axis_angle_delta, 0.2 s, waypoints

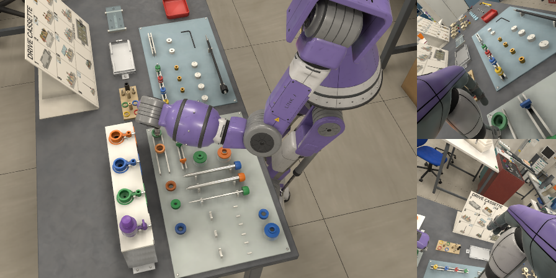R 356 3 479, 0 0 -100, 100 0 0, 96, tips 15 -12 123, 21 106 124, 4 106 125, -13 107 122. L 439 161 59, 2 1 -100, -36 93 0, 24, tips 15 -19 125, 15 -74 126, 7 -43 74, -10 -40 66. Base. Camera 191 944 1141, 6 -57 -82, -99 -11 0

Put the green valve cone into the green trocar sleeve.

right position: -0.1 0.0 0.0; rotation: 0.65 -0.50 -0.56 0.1
left position: 0.0 0.1 -1.1; rotation: -0.40 0.68 -0.61 1.7; gripper: 2.5; thumb: -0.1 0.0 0.0; middle: 0.0 0.0 0.0; ring: 0.0 0.0 0.0
base: 0.0 0.0 0.0
